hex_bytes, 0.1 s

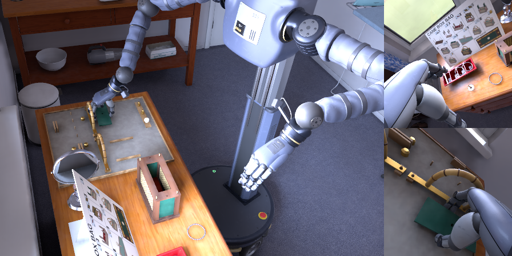R -291 1178 1361, 0 100 0, -95 0 -32, 53, tips 15 12 124, 24 80 125, 6 81 125, -10 40 66, -21 39 60. L 270 839 760, 0 100 0, 86 0 50, 96, tips 15 12 123, 21 -106 124, 4 -106 125, -13 -107 122, -28 -104 102. Base. Camera 1202, 6 67 74, 100 -9 0

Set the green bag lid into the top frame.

8008008008008008009B97FF8457F67F47E48008007E77F88008007E680D8007E6800800800800800800000800800800800800800800800800800800800800800800800800800
